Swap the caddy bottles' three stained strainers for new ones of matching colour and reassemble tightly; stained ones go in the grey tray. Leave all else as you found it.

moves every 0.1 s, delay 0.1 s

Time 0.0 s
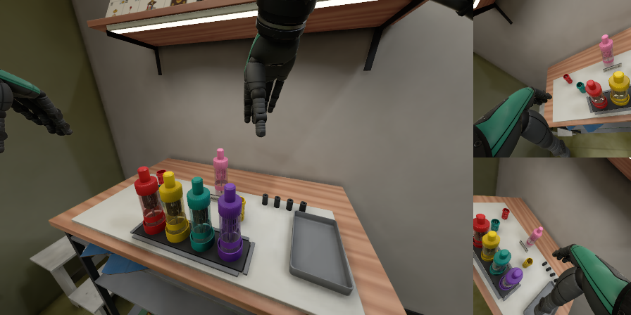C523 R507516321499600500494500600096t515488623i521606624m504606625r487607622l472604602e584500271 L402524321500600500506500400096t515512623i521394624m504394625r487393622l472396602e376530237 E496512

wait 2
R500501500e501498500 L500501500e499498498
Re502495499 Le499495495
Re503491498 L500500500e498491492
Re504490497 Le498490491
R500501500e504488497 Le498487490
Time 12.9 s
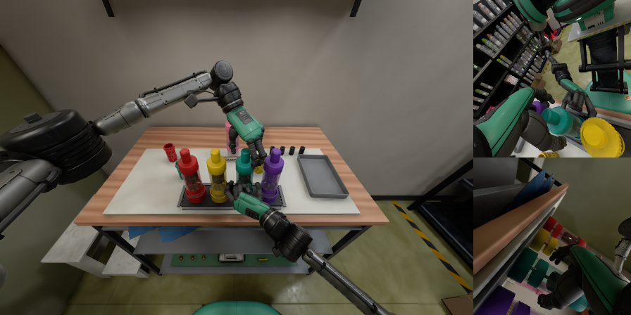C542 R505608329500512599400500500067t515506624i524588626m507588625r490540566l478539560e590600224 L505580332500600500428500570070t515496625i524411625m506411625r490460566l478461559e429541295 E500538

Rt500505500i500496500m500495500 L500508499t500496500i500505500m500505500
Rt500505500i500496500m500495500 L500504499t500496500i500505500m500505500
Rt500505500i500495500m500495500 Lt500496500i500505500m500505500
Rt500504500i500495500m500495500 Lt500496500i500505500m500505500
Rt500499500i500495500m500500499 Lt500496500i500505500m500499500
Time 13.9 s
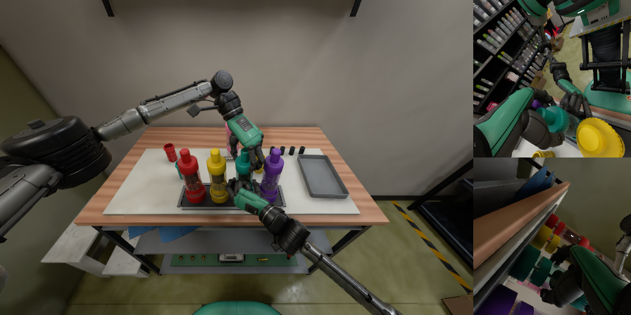C542 R505608331499512599400500499051t515515624i524580625m506580625r490540564l479539558e590600225 L505584332499600500422499563052t514487625i524421625m506418625r490459565l479461559e427542295 E500538

L499499500500446500500t509456486i497523495m498524493r500500497e456492484
Ri498479496m499478494r500500497l500500498 L499499501501445499500t513456486m498525493l501500497
Rt506546484m499480495l500500498 L500500502502446499500t517456485r500500497
L500500503502447500500t519456485l500500498
Rm499478494r500501497l500501498 L499500501501449500500m497525493r500500497l500500498e491488495
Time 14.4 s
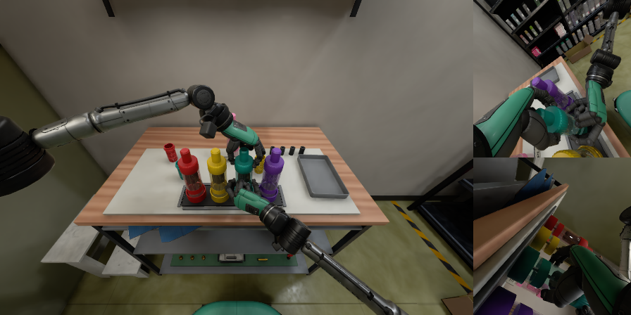C542 R505608331497512599400500497049t514515625i523579625m506579624r490540560l479539554e592599227 L505583332500600499402500480049t510485624i526423625m508419625r490459562l479461555e408538288 E500538

L499501500501450501500t504472494i497515498m499515497r500500499l500500499e502505501
L499501500501446501500t494495500i500504500m501502500r500500501l500500501
L499501501501443501500t492501500i501501500m502498500
Rt506544485r500501499l500501499 L499501501501442501500t494502500i501500500m501498500
R502499502500501500500 L499501501500442501500m500499500
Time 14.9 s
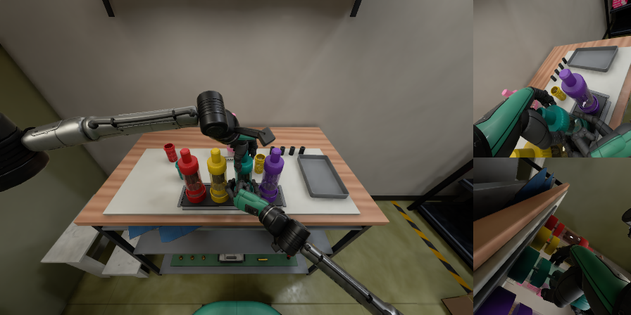C542 R505608331499512599400500499049t513515624i523580625m506580625r490541557l479540552e591599226 L505583332501600500458500409053t515487625i526420626m507418626r490459561l479461555e410536289 E500538

L500501500500442501500t502498500i498501500m499501500r500501505l500500504
Rt507544485i498478496r499501499 L501500499500442501500t503491499i497505499m499504499r500501504e554489514
L501499499500442501500t503482497i497510499m499508498r500500501l500500501e555471509
L500499500500445502500t502474494i497515498m499513497r500500497l501499498e552464503
L500498500500451501500t501474495i498516498e546466498
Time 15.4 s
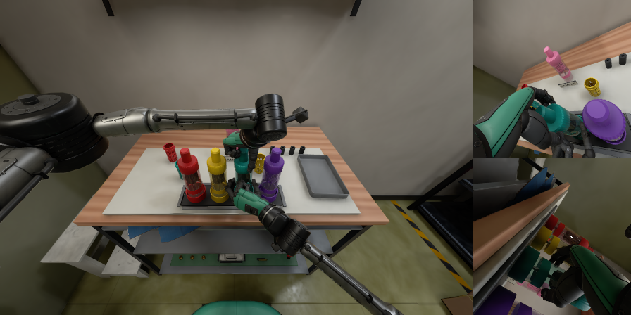C542 R505607330499512599400501499050t514515624i523580625m506580625r490542556l478541551e591599226 L505583332501600500557499418053t515486624i525418625m507417625r490460565l478461558e434531296 E500538

L500498500500462500500t500485498i499509499m500507499r500500499e535474496
L500498500500479500500t500498500i500501500m500501500r500500502l500501501e519483496
L499499500500499500500t501501500i500498500m500498500l500500502e504485496
L499499500500521500500t501501500i500497500m500497500l500500502e489484497
L499499500500539500500t500501500m500497500l500500501
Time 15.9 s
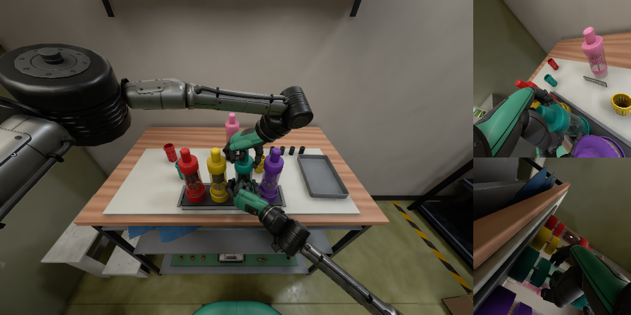C542 R505607330499512599400500499050t514515624i523580625m506580625r490542556l478541551e590599225 L505583332500600500590500457054t515487624i526418625m506417625r490460564l479461557e448519295 E500538

L499500499500550500500t499502500i500497500m500497500
L499500499500556500500t499508500i499494500m500494500
L500500500500557500500t500507500i499495500m500496500r500500501l500500501
L500500500500557500500t500505500i499497500m500498500e449502489
L500500500500557499500i499500500
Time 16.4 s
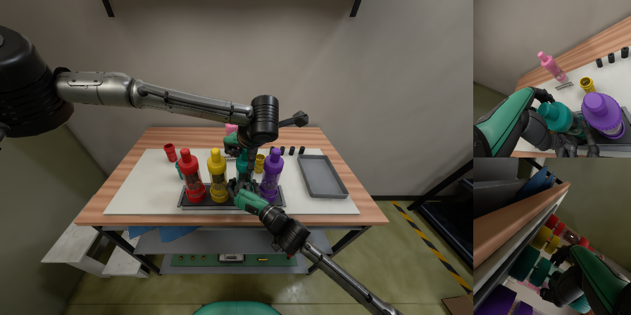C542 R505608331500512599400500500050t516515625i523580625m506579625r490542556l478541551e590599226 L505583332500600500526500403067t515494625i525411625m506411625r490460565l479461558e429515292 E500538

L500499500500556499500i499500500e456510486
L500499500500553499500
L500500500500550499500l500500501e475510490
L501499500499546499500
R500500500 L501499500499544499500
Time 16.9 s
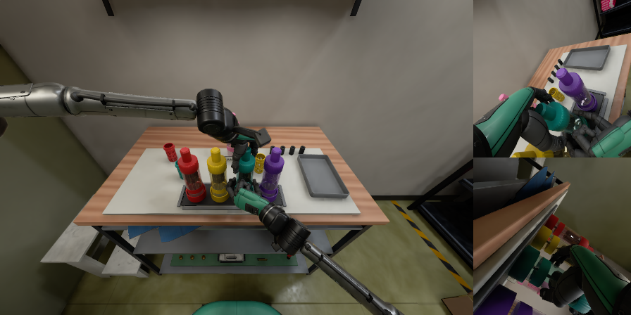C542 R505607331500512599400500500050t516515625i523580625m506579625r490542556l478541551e590599226 L505583332499600500435499424069t515495625i524411625m506411625r490460566l478461559e409519286 E500538

L500500500499543499500
L500499501500545499500e503540507
L500499501500548499500
L499501500500551499500
L500499501500555499500t500499500i500502500m500502500
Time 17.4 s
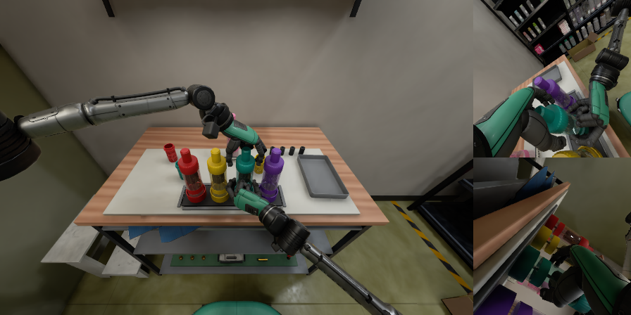C542 R505608331500512599400500500050t516515625i523580625m506579625r490542556l478541551e590599225 L505583332500600499400500503069t515495625i524411625m506411625r490460566l478461560e413536290 E500538

L501500500500553500500t500496500i500505500m500505500
L501499500500546500500i500505500m500505500e545501513
Rt503544484m500478494r500501500 L501499500501530500500t500496500i500505500m500505500
Lt500496500i500505500m500505500
L499500500t500496500i500505500m500505500
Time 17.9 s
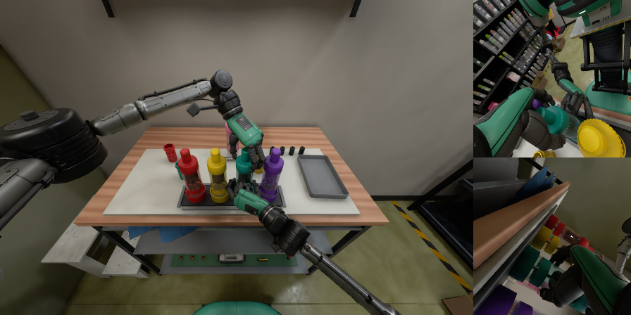C542 R505608331500512599400500500050t516515625i523580625m506579625r490542556l478541551e590600225 L505583332501600499427501569060t515492625i524416625m506416625r490460566l478461560e429539295 E500538

L499500500500498501500t500496500
L500500500500486501500t500496500m500502500
L500500500500469501500t501479497i499509499m500509498r500499498l501500498
L499500500500455500500t503465493i499515498m500516496r500500497e456495487
L498500499501447500500l501500497
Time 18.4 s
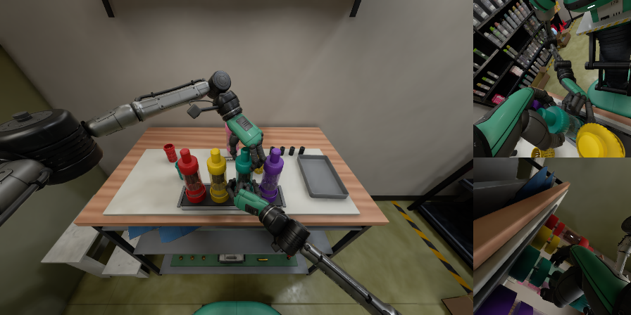C542 R505608331499512599400500499049t515515624i523580625m506580625r490543556l478541551e590600225 L505583332499600500412499547052t514487624i524422625m506419625r490459565l479460559e419538293 E500538

L499500499501446500500t503471494i499515497m499517496r500500497
L500500500500449499500t503478496i499512498m499514497r500500497l500500498e472480486
L500500500500452499500t503485498i499509499m499510498l500500498
L499500500501454500500t502489499i499506500m500508499r500500497l500500498
L499501500501455501500t502493500i499504500m500506500l500499498e499481497
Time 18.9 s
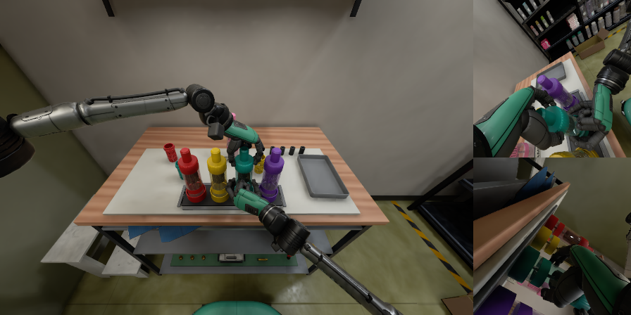C542 R505608331499512599400500499049t514516624i523580625m506580625r490543556l478541551e590599226 L505582332500600499406500467051t515487624i524422625m506420625r491460561l479460556e407530287 E500538

L499501500500453501500t501495500i499504500r500500497l500499498
L499501501500451501500m500506499r499499498l500499498
L499501501501448501500t501493499
L499502500501445501500t501491499i499506499m499507498r499498499
L499501500500443501500t501488498i499507499m499509498l500499499e546494516
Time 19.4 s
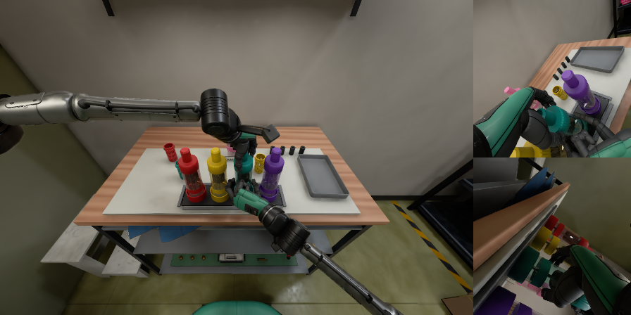C542 R505607331499512599400500499049t513516624i523580625m506581625r490543556l478541551e590599226 L505582332501600499462500407052t516488625i524421626m507419625r490459558l478459553e412522289 E500538

L499501500500442501500t500487498r500499499
L499501500500442501500r500499499e553498512
Rt507543485i499477495m499476493 L500501499499442502500t500487499l500500499
L500501499499445502500t500488499m500508499r500499499e552496504
Re500500500 L500501498499452501500e546485497
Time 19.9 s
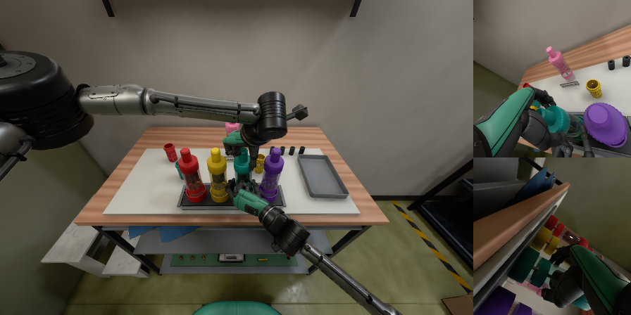C542 R505608330499512599400500499049t514516624i524580625m506580625r490543556l478541551e590599225 L505582332501600500568499426052t516487624i524422625m506420625r490457557l478458551e441521295 E500538

L500500499500465501500t500494500i499503500m500504500
L500500499500482501500t499500500i499500500m499500500r500501500l500500501e517496498
L499501500t500501500i500499500m500499500
Lt500501500i500498500m500498500
Lt500502500i500498500m500498500
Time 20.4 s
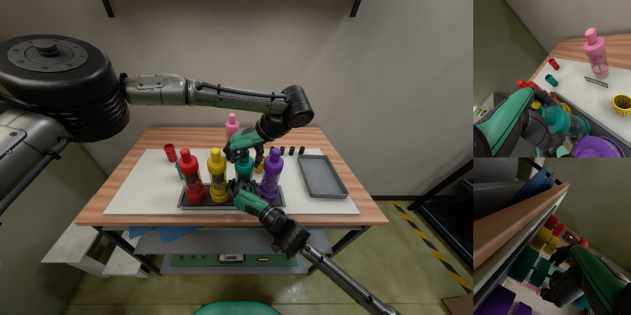C542 R505608330499512599400500499049t515515624i524580625m506580625r490543556l478541551e590600225 L505582332500600501592500460054t517489624i524420625m506419626r490458556l478458552e449518294 E500538

Lt499502500i500498500m500497500
Lt499507500i500492500m500493500r500501502l501500501
L500499500t499505500i500491500r500501506l501502504
Lt499503500i500494500r500500505l501501503
Li499499500r500501503
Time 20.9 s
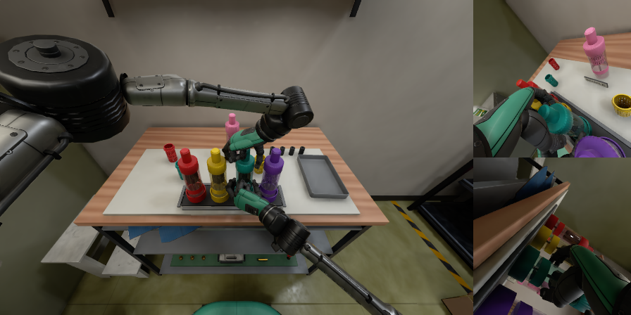C542 R505608331500512599400500500049t516515624i524580625m506580625r490543556l478541551e590600225 L505583332500600500592500460068t516495624i524412626m507412626r490459559l478459553e449518294 E500538

L500500500500509500500r500500502l501502503
L500500500500526500500r500500502l501502503
L499500500500541500500r500500502e470487497
L499500500500551500500r500500502l500500502
L499499500500555500500r500500502
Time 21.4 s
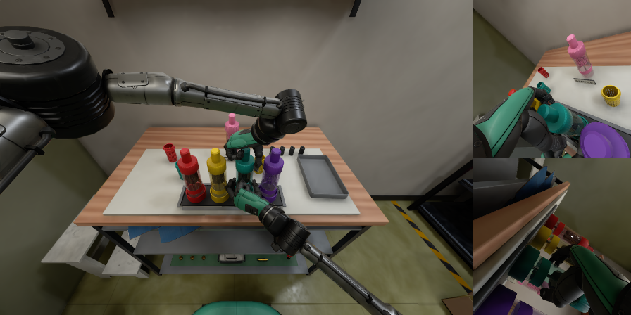C542 R505608331500512599400500500049t516515624i524580625m506580625r490543556l478541551e590600225 L505583332500600500567500426069t515495624i523411626m507411626r490459564l479462558e438514293 E500538

L499500500500557500500r500500502e448495490
L500500500500557499500
L500500500499557499500
L500500500499554499500e458511487
L499500501500550499500e470506488
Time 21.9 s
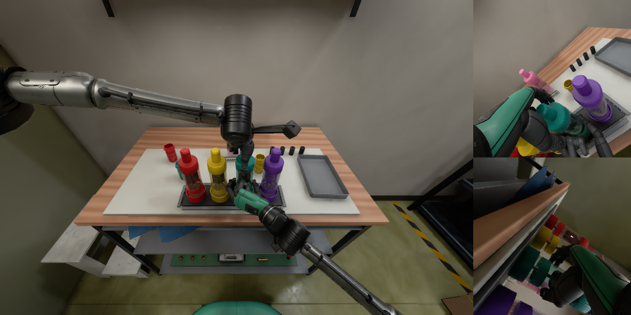C542 R505608331500512599400500500049t516515624i524580625m506580625r490543556l478541551e590600226 L505583332500600499481499402069t515495624i523411626m507411626r490459566l479461559e418515289 E500538

L500499501500547499500
L500499501500545499500e485511495
L500500501499543499500
L500499501499543499500e497536506
L500499501499545499500e504551510
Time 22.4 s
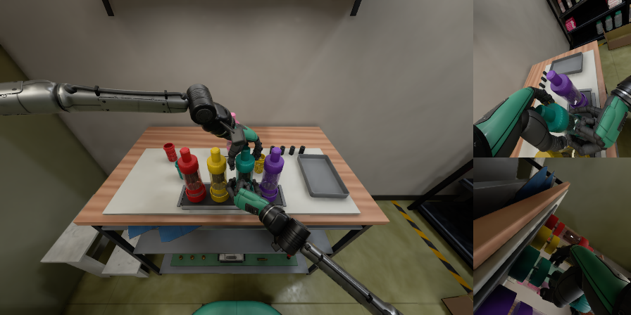C542 R505607331500512599400500500049t516515624i524580625m506580625r490543556l478541551e590599226 L505582332499600500414499449069t515495624i523411626m507411626r490459566l479461559e408519286 E500538

L499501501500547499500
L499502500500551500500
L501499501500555500500t500498500i500502500m500502500
L501499500500552500500t500495500i500504500m500505500
L501499500500545500500i500504500
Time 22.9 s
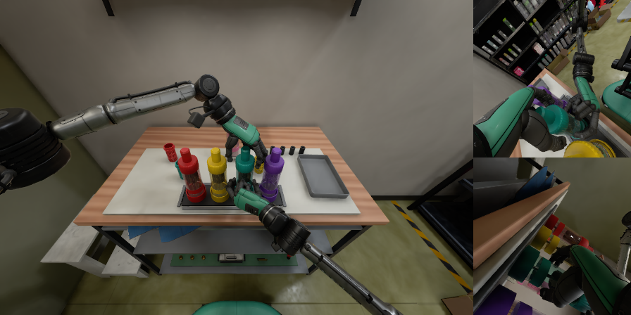C542 R505607331500512599400500500049t516515624i524580625m506580625r490543556l478541551e590600225 L505582332500600500406500534069t515495624i523411626m506411626r490459566l479461559e418538292 E500538

L500499500500528500500t499495500i500504500m500505500
L500500500t499495500i500504500m500505500
Li500504500m500505500
L500500500501498501500t500501500i500505500
Rt504544484m499478494 L501500500500485501500t500495500i500502500m500503499e486496497
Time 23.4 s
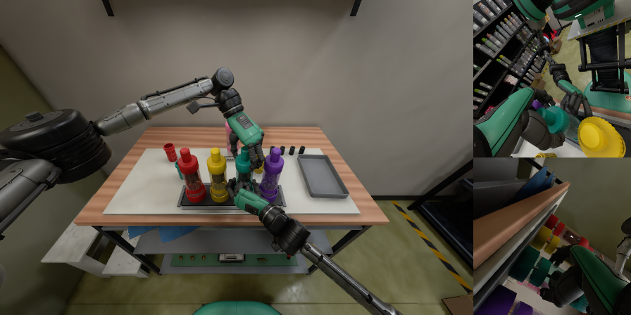C542 R505607331500512599400500500049t516515624i524580625m506580625r490543556l478541551e590600225 L505582332500600499428501570056t515489624i523418626m506418626r490459566l479461559e430539295 E500538

L500500501500468500500t501479497i500508499m500510497r500500498l500499498
L499500501500454500500t503465493i499513498m499515496r500500497l501500497
L499500500500447500500t503469493l501499497e456491484
L500500500500446500500t503473495m499516497r500500497l501499497
L500501500501449500500t503479497i499510499m500514498r500500497
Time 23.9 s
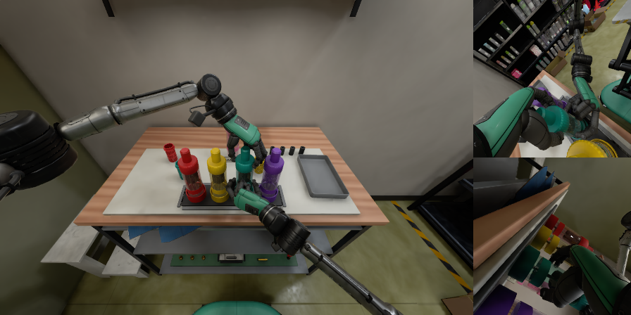C542 R505608331499512599400500499049t515515624i524580625m506580625r490543556l478541551e590599226 L505582332499600500402499518051t514486624i523421625m506419625r490459563l479461557e415537291 E500538

L501501500501452500500t501483497i500508499m500511498l500500498e482475489
L500501501500453500500t500487499i500505500m500509499r500500497l500500498
L500501501500453500500t500491499i500504500m500507499l500500498e500490499
L500502501500450500500t500493499i500503500r500499497l500499498e507508505
L500502501501447500500m500506499
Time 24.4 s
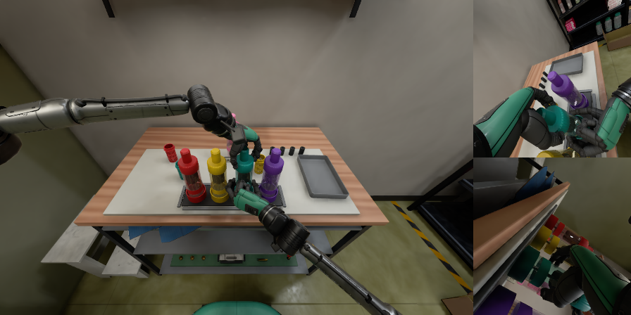C542 R505608331499512599400500499049t515516624i524580625m506580625r490543556l478541551e590600226 L506582333500600499428500430052t516487625i524421625m507419626r490459559l479460553e408529288 E500538

L500501501501444501500t500491499m499507499l500499499
L500501501500443501500t500486498i499506499m499509498r499499499
L501501501500442501500t501473495i498513498m499516496r499499500l500500501
L501501501500442501500t502459488i498520496m499523493e551499514
L500500500500442501500t503456486i498521496m499524493r500499500l501500500e554495510
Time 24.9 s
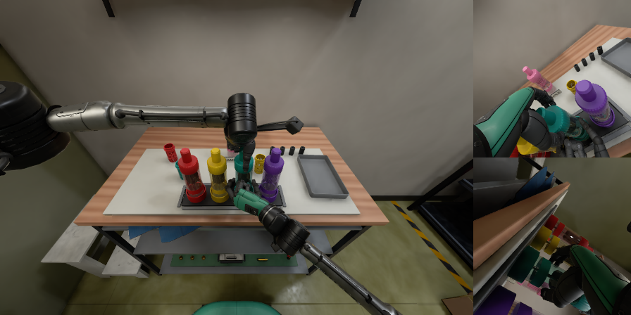C542 R505608331499512599400500499049t515516624i524580625m506580625r490543556l478541551e590600226 L506582333501600500521500402051t516487624i523422625m506420625r490458557l478459552e428528295 E500538

L501500499499443501500t503455486i498521496r500499499l500499499e554482504
L501500499499448501500i498521495e549472498
Re501500501 L501499499500456501500t502456485e543473494
L501497500500473501500m500524492r500500499l500500499e527482494
L500494500500489500500e512488496
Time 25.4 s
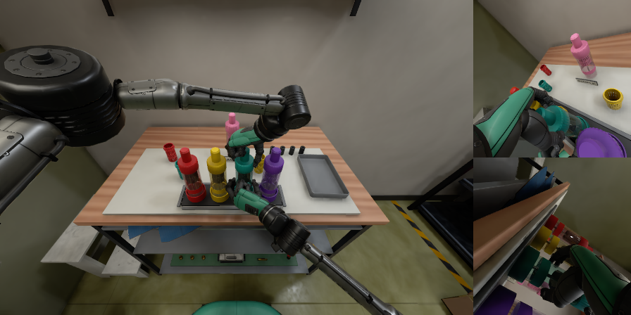C542 R505607331499512599400500499049t515516624i524580625m506580625r490543556l478541551e590599225 L506582333500600500587500451050t516486624i523422625m505420625r490457557l478458552e448519295 E500538

L499495500e502493498
Le500496499
L500499500500501500500
hold
L501498500
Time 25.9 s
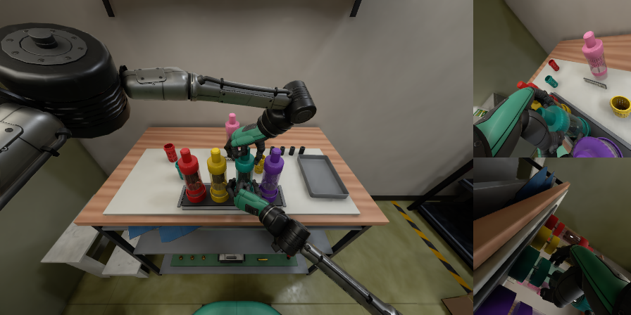C542 R505608331500512599400500500049t515515624i524580625m506580625r490543556l478541551e590599225 L506581333500600500591500459050t516486624i523422625m506420625r490457556l478458551e451516294 E500538

L500486499
Rt504536490i498481497m500482496 L500472499e501479493
Rt501514498i499493499m500493499 L500459499e503466487
R500500498t500499500i500501500m500501500 L500451500e505463484
R500498490499501500500t500499500i500501500 L500446500e501472486
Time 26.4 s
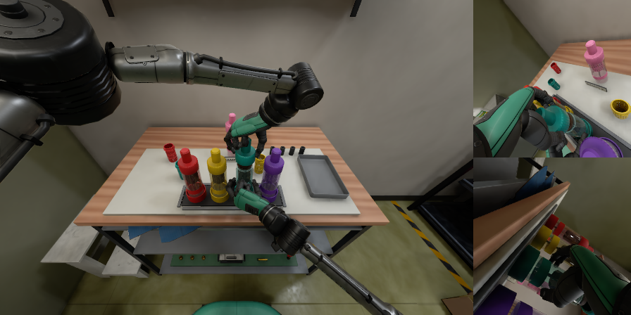C542 R505608331500512599400500500050t515515624i524580625m506580626r490543556l478541551e590599225 L506571333500600500591500459050t515486624i523422625m506420625r490457556l478458551e452508291 E500538

R500495480497501501500t500499500i500502500m500502500 L500443499e503476487
R499491470495502502500t500499500i500502500m500502500 L500442499e503482489
R499487465493503502500t500496499i500505500m500505500r500500501l500500501 L499442499e505481487
R499484474489504504500t500490499i500510500m500510500r500498503l500500503 L493445499e502476483
R499482488486506505500t500490500i500511500m500511500r500497504l500499503 L483450499500500500500e495471479
